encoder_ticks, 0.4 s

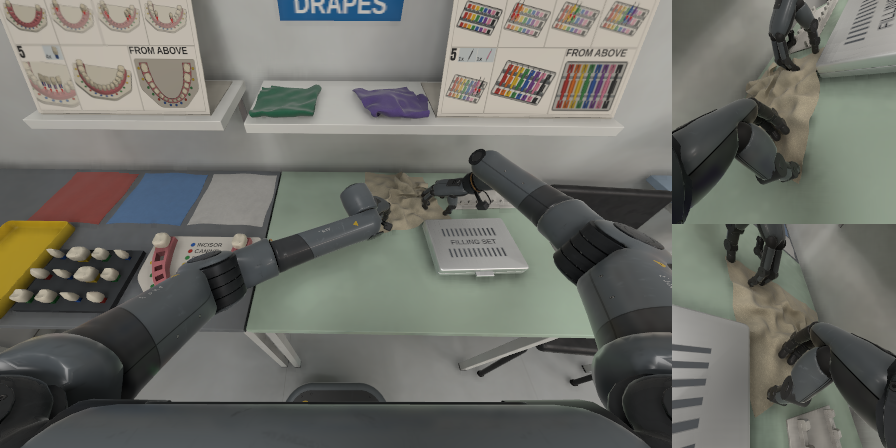R joints 51 47 -52 48 107 -54 -69, 680 -339 797, 7 -3 -100, 52 86 1, 47, tips 17 14 124, 26 78 124, 6 78 125, -13 40 67. L joints 48 9 -64 68 27 -50 35, 609 -130 796, 0 -2 -100, -81 58 -1, 46, tips 17 -16 123, 26 -78 125, 6 -78 124, -13 -40 67. Torso joints 673. Base. Head 0 52. Camera 124 0 1421, 62 0 -79, 0 -100 0
2626,2586,1454,2592,3261,1439,1260,47,17,14,124,26,78,124,6,78,125,-13,40,67,2596,2149,1325,2817,2355,1485,2448,46,17,-16,123,26,-78,125,6,-78,124,-13,-40,67,673,0,0,2048,2049,2640

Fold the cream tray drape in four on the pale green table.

2629,2579,1463,2558,3265,1420,1236,46,16,15,123,27,78,124,6,78,125,-13,40,67,2593,2147,1322,2808,2351,1494,2449,47,18,-15,123,26,-78,125,6,-78,125,-13,-40,67,673,0,0,2048,2049,2640
